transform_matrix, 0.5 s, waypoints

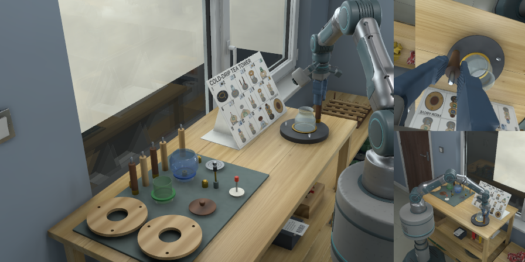R 457 -522 126, 0 -1 -100, 1 100 -1, 23. Base. Camera -190 1223 946, 52 -72 -46, -82 -57 -4
matrix: -1.000 0.010 -0.004 0.457 0.010 1.000 -0.007 -0.522 0.004 -0.007 -1.000 0.126; gripper: 0.023
base: 0.000 0.000 0.000

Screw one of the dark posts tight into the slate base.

matrix: -0.350 0.937 0.000 0.465 0.937 0.350 -0.002 -0.529 -0.002 -0.001 -1.000 0.126; gripper: 0.013
